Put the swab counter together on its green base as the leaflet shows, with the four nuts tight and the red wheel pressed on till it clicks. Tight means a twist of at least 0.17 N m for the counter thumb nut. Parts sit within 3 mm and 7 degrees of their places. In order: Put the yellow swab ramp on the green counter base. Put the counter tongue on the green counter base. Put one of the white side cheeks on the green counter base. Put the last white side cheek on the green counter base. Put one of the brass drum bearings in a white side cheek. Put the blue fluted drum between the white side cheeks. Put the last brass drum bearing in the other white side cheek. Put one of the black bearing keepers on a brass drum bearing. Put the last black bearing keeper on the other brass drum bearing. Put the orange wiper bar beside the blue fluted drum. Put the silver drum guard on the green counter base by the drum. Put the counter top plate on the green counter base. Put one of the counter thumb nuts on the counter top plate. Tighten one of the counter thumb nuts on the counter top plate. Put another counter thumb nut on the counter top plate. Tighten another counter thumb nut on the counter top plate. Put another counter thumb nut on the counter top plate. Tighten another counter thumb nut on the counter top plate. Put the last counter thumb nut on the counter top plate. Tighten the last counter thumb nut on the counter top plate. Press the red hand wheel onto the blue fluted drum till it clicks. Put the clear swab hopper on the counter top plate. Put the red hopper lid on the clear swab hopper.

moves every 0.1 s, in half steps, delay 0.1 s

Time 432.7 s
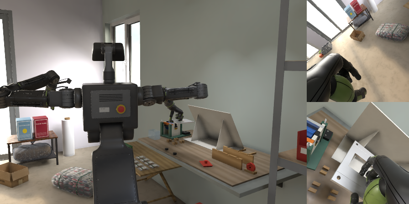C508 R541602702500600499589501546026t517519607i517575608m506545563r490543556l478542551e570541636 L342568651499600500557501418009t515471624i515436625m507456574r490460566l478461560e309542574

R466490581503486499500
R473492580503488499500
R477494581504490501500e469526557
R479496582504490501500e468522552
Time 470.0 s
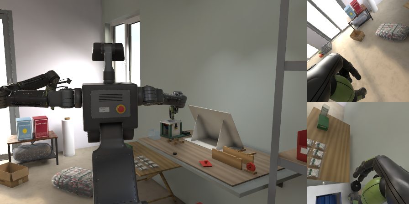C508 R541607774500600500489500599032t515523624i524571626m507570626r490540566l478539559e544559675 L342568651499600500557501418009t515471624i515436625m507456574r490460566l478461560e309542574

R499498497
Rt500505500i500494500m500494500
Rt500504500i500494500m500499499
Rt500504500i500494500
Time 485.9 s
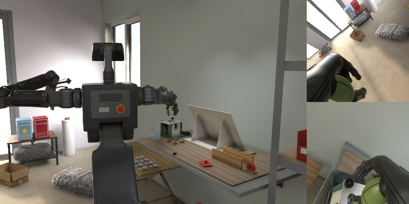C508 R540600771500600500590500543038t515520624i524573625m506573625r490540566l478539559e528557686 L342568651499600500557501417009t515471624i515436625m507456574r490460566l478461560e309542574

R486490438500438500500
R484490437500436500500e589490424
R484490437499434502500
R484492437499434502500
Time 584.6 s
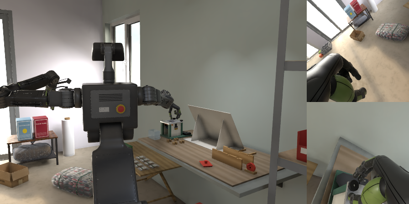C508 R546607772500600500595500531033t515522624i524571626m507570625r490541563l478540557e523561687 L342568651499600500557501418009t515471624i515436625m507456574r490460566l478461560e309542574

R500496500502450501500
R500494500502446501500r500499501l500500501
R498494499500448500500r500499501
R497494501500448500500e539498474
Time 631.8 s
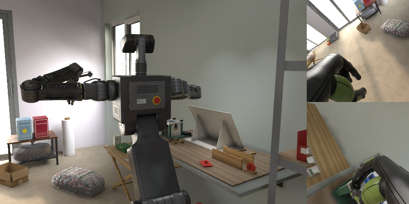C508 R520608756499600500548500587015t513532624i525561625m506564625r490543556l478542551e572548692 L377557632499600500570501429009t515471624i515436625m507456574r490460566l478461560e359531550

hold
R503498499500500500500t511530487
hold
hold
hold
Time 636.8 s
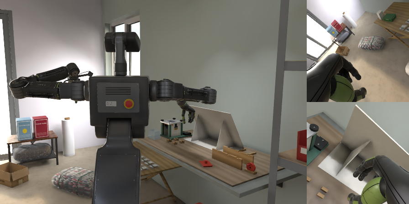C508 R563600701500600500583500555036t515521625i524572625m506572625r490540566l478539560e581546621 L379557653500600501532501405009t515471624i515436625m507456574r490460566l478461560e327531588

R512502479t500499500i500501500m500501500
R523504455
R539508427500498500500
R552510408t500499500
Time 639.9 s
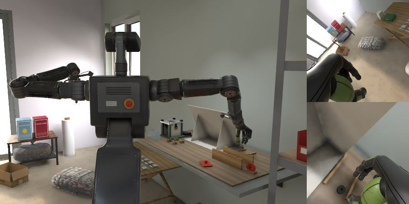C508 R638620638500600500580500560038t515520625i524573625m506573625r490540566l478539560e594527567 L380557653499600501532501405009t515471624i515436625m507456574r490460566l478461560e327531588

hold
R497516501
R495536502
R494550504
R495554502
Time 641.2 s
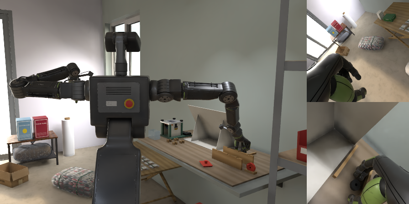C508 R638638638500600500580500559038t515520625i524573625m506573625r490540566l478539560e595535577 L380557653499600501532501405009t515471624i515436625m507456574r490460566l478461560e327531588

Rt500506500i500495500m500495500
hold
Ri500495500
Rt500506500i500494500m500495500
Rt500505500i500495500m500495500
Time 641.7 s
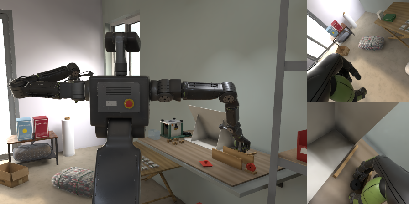C508 R638638638500600500580500560029t515525625i524569625m506569625r490540566l478539560e595535577 L380557653499600501532501405009t515471624i515436625m507456574r490460566l478461560e327531588

Rt500505500i500494500m500495500
Rt500506500i500494500m500495500
Rt500501500i500494500m500495500
Rt500504498i499498499m500499499
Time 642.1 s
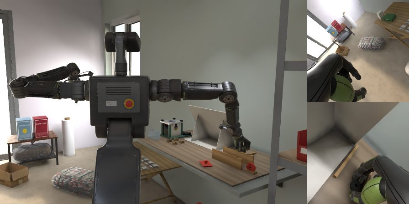C508 R638638638500600500580500560020t515529625i524563626m506564625r490540566l478539560e595535577 L380557653499600501532501405009t515471624i515436625m507456574r490460566l478461560e327531588

Rt501510497i499497498m500498498r500500498l501501498
Rt502517495i498495498m500496498r500500497
Ri499493498m499494498l501501497
Rr500500497l501500497
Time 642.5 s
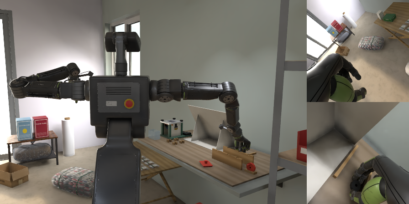C508 R638638638500600500580500560018t515530624i524562625m507563625r490540565l479539558e595536577 L380557653499600501532501405009t515471624i515436625m507456574r490460566l478461560e327531588

Ri499492497r500500497
Rr500500497l500500498
Rr500500497l500500498
hold
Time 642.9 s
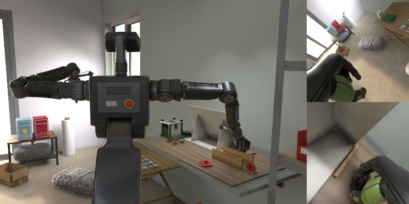C508 R638638638500600500580500560017t515531624i524562625m506563625r490540561l479539555e595536577 L380557653499600501532501405009t515471624i515436625m507456574r490460566l478461560e327531588

Rt501514496r500501497l500501498
hold
R498486499
R497466497r500501498l500501498
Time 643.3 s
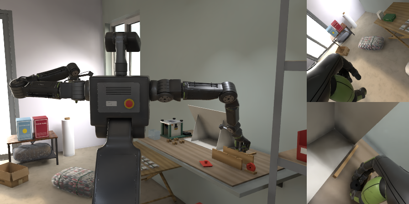C508 R638638638500600500580500560017t515531624i524562625m506563625r490541558l479540553e595536577 L380557653499600501532501405009t515471624i515436625m507456574r490460566l478461560e327531588

R491442490
R479418482e495456439
R453412470500498500500r499501499
R421424461499494502500
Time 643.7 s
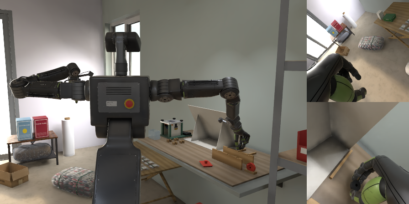C508 R635625636500600500580500559017t514531624i524562625m506563625r490542556l478541551e594529569 L380557653499600501532501405009t515471624i515436625m507456574r490460566l478461560e327531588

R399442457499492502500
R386454461500492500500
R383462483500488500500
R383466513499482502500
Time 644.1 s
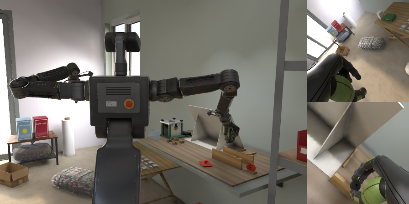C508 R613613628501600500577499564017t514531624i524562625m506563625r490542556l478541551e590519554 L380557653499600501532501405009t515471624i515436625m507456574r490460566l478461560e327531588

R393470549499476502500
R406476579497472501500
R417480595499472502500
R421482601499472502500
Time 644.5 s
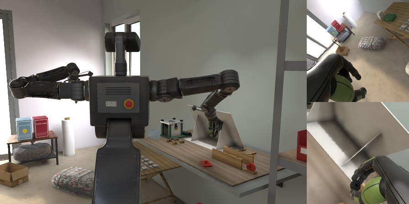C508 R592607640500600500564500577017t514531624i524562625m506563625r490542556l478541551e590520555 L380557653499600501532501405009t515471624i515436625m507456574r490460566l478461560e327531588

R425482603499472502500
R425480603502472501500
R425478601502472501500m500493497r500501500
R425478601502472501500
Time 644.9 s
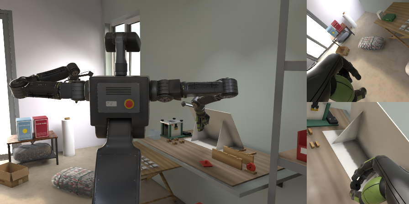C508 R576603662500600500547500588017t514531624i524562625m506563625r490542556l478541551e595530572 L380557653499600501532501405009t515471624i515436625m507456574r490460566l478461560e327531588

R427480601500472500500
R427480601500472500500e482544604
R429480604503470499500e473534603
R430482605503468499500e469526599
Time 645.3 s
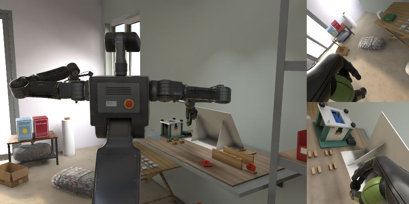C508 R561599684499600499527501596017t514531624i524562625m506563625r490543556l478541551e593541593 L380557653499600501532501405009t515471624i515436625m507456574r490460566l478461560e327531588

R435486604502468501500
R439486605502466501500
R440486608504462501500
R444488609504462499500
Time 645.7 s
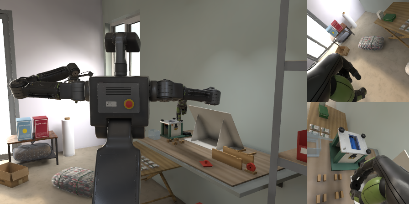C508 R547597708499600499502501600017t514531624i524562625m506563625r490543556l478541551e585546615 L380557653499600501532501405009t515471624i515436625m507456574r490460566l478461560e327532588

R448490604503464499500
R450492597503468499500
R461492579502474501500
R475494553502482501500
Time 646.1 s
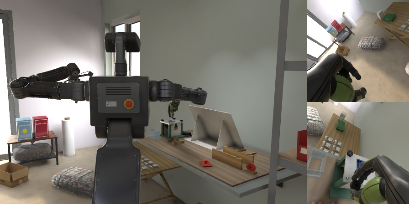C508 R536595730500600499476501597017t514531624i524562625m506563625r490543556l478541551e569548634 L379557653499600501532501405009t515471624i515436625m507456574r490460566l478461560e327532588

R489496526503490499500
R497498508
hold
hold
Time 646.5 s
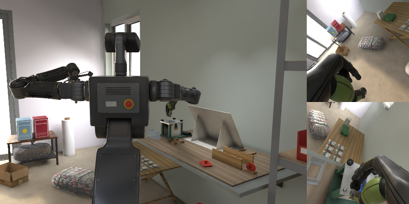C508 R533595736500600500469500595017t514531624i524562625m506563625r490543556l478541551e561548641 L379557653500600501532501405009t515471624i515436625m507456574r490460566l478461560e327531588

L501498498
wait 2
R503498497
hold
R503498497
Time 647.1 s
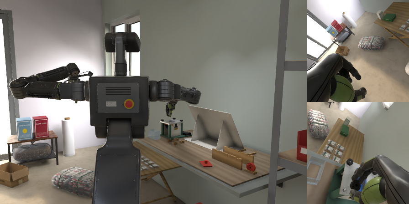C508 R533595736500600500470500595017t514531624i524562625m506563625r490543556l478541551e561548641 L379557653500600501532501405009t515471624i515436625m507456574r490460566l478461560e327531588

hold
hold
R501516496502502501500
R499534496
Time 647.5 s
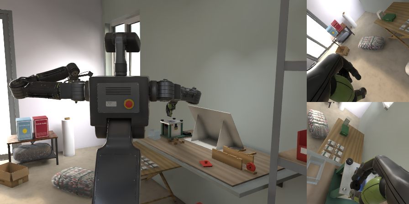C508 R534595736500600500470500595017t514531624i524562625m506563625r490543556l478541551e561548641 L379557653499600501532501405009t515471624i515436625m507456574r490460566l478461560e327531588

R499540496
R501532496502502501500e498508499
R501518496
R501504498
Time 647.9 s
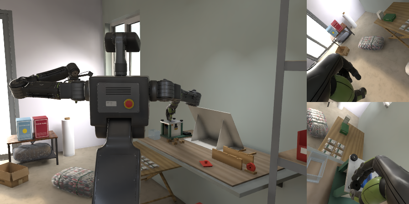C508 R534603735500600501471499596017t514531624i524562625m506563625r490543556l478541551e561551640 L379557653499600501532501405009t515471624i515436625m507456574r490460566l478461560e327531588

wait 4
R501496498
hold
hold
hold
R499500497501500498500
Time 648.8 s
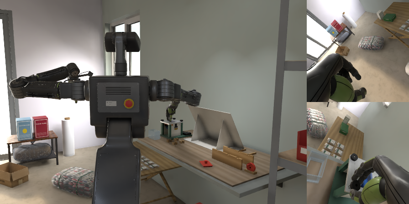C508 R534603736500600501471499596017t514531624i524562625m506563625r490543556l478541551e562551640 L379557653499600501532501405009t515471624i515436625m507456574r490460566l478461560e327531587

R499504497
R497508497499500496500
R499510497
R499508497
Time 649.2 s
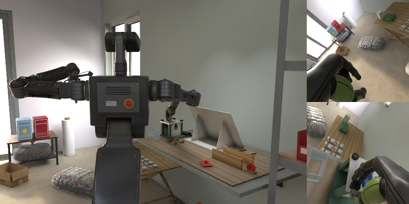C508 R533605735502600501471500596017t514531624i524562625m506563625r490543556l478541551e561551640 L379557653499600501532501405009t515471624i515436625m507456574r490460566l478461560e327531587

R503510497
R501510496
hold
hold
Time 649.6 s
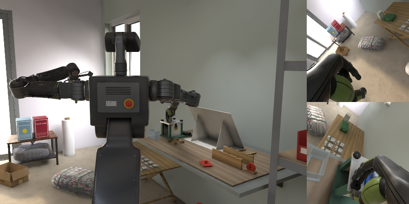C508 R533607736502600501471500596017t514531624i524562625m506563625r490543556l478541551e561552640 L379557653499600501532501405009t515471624i515436625m507456574r490460566l478461560e327531587

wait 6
Rt502511497i498493498m500494497
Rt501504499i499498499m500498499
Rt500499500i500501500m500501500
Rt500497500i501503500m500503500
Rt500495500i501504500m500505500
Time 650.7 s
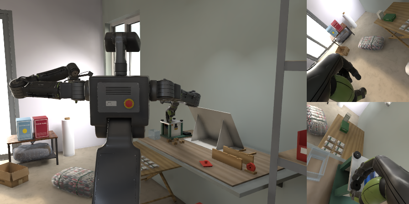C508 R533607735502600501471500596019t514530624i524563625m506565625r490543556l478541551e561553640 L379557653499600501532501405009t515471624i515436625m507456574r490460566l478461560e327531587

Rt501493500i500507500m500506500r500500503l501498502
Rt501495500i499505500r500498506l501498505
Rm501502500r500499504l501498505
R500498500r500498506
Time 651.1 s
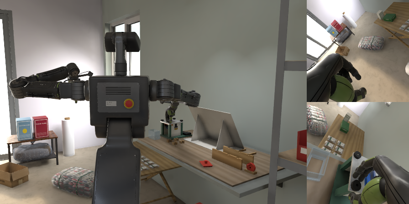C508 R533607735502600501471500596032t515523624i524570625m506571625r490542560l479539554e561553640 L379557653500600501532501405009t515471624i515436625m507456574r490460566l478461560e327531587

R490498509499500502500l500500502
R480496520499500504500l500500502
R477496522499500504500r500500502
R482498519l500500502
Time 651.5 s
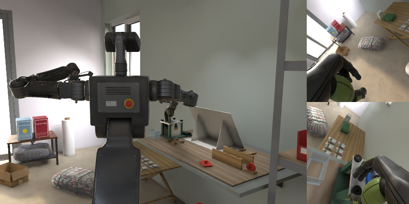C508 R530607738500600500471500596036t515519625i524570625m507571625r490540565l479539557e557553642 L379557653499600501532501405009t515471624i515436625m507456574r490460566l478461560e327531587

R490498522t501506499
R497496526t500509499
R510496525t498510499l501500501
R523498519t496508499
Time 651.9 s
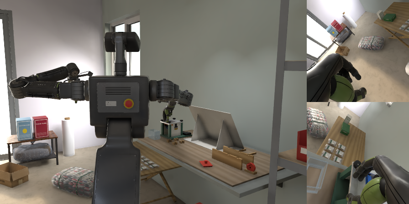C508 R528607743500600500471500596035t519521624i524570625m507571625r490541566l478539559e550552646 L379557653500600501532501405009t515471624i515436625m507456574r490460566l478461560e327531587

R534498506t494507499
R537498492t493503499
R530500481t495498500
R520502473t496494501
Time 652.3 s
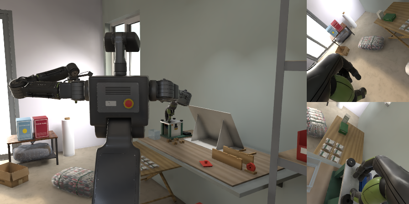C508 R533607745500600500471500596023t515533622i524570625m507571625r490541566l479539559e548552648 L379557653500600500532501405009t515471624i515436625m507456574r490460566l478461560e327531588

R506502470t498491502
R498502470t501488503
R486502474t504487503
R480502480t506489502
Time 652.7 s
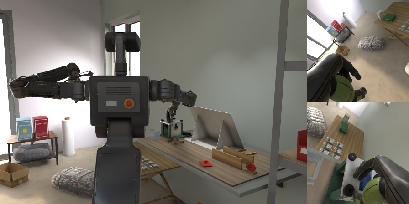C508 R535607740500600500471500596029t509527624i524570625m507571625r490541566l479539559e555553643 L380557653499600501532501405009t515471624i515436625m507456574r490460566l478461560e327531587

R473498492t508494501
R475498504t506498500
R481498512t504501500
R487498519t502503500
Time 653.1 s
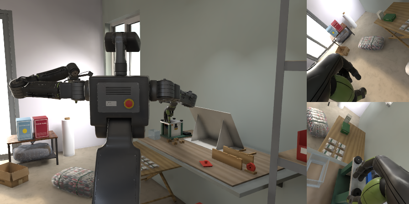C508 R530607739500600500471500596039t516517625i524570625m507571625r490541566l479539559e555553643 L379557653499600501532501405009t515471624i515436625m507456574r490460566l478461560e327531587

R496498522t501505500
R507498522t499506499
R519498518t497507499
R530498511t494507499
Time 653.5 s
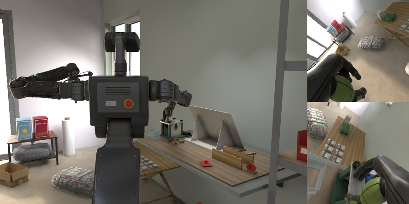C508 R528607744500600500471500596036t522519625i524570625m507571625r490541566l479539559e549553647 L379557653500600501532501405009t515471624i515436625m507456574r490460566l478461560e327531587

R537498498t491505499
R535500485t490501500
R528502474t491496501
R518502468t493491502
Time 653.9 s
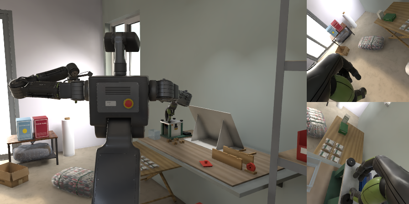C508 R533607744500600501471499596021t516534622i524570625m507571625r490541566l479539559e549552647 L379557653500600500532501405009t515471624i515436625m507456574r490460566l478461560e327531588

R503502467t496487502e534500482
R489502471t500485502
R480500478t503487502
R474500489t506492501
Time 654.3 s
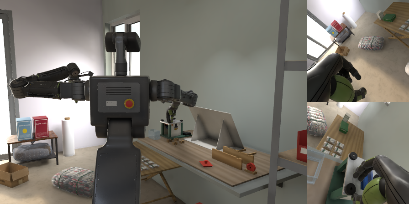C508 R534607739500600500471500596033t508522624i524570625m507571625r490541566l479539559e556552643 L380557653499600501532501405009t515471624i515436625m507456574r490460566l478461560e327531587

R477500500t506497501
R480500510t505501500
R488498517t504504500
R493496521t502506500
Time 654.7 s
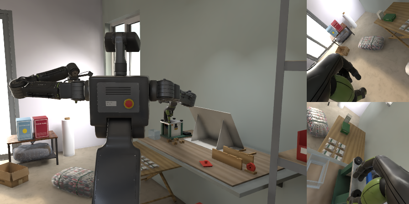C508 R529608740500600500471500596041t515514625i524570625m507571625r490541566l479539559e555553644 L379557653500600501532501405009t515471624i515436625m507456574r490460566l478461560e327531587

R503496522t501509499
R513496522t498511499
R527498514t496511499
R535498504t493509499
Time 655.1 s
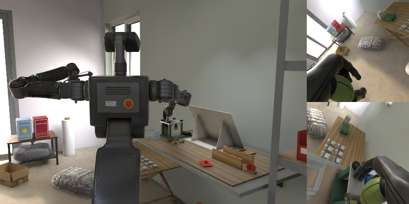C508 R529607745499600500471500596035t522520625i524570625m507571625r490541566l479539559e548552648 L379557653500600501532501405009t515471624i515436625m507456574r490460566l478461560e327531587

R538498490t491505499
R532500477t491499500
R521502471t492494501
R510502467t494489502
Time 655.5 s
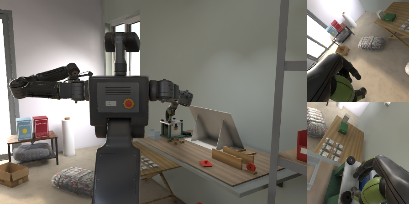C508 R534607743500600501471499596019t514536622i524570625m507571625r490541566l479539559e550552646 L379557653500600500532501405009t515471624i515436625m507456574r490460566l478461560e327531588

R499500461t498485503
R491502459t502484503
R490502469t506486502
Rt505496500
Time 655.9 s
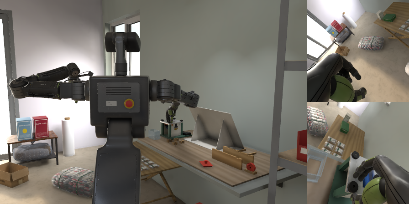C508 R534607736500600500471500596034t510522624i524570625m507571625r490541566l479539559e559553641 L380557653499600501532501405009t515471624i515436625m507456574r490460566l478461560e327531587

Rt504502500
Rt502505500
hold
hold
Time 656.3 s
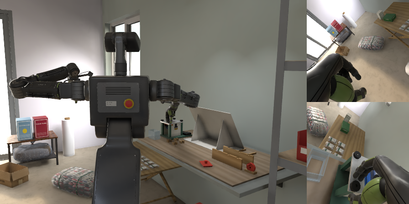C508 R533608736500600500471500596033t515522625i524570625m507571625r490541566l479539559e560554640 L379557653500600500532501405009t515471624i515436625m507456574r490460566l478461560e327531587

R489496507
R477496515
R474498518
R481498519
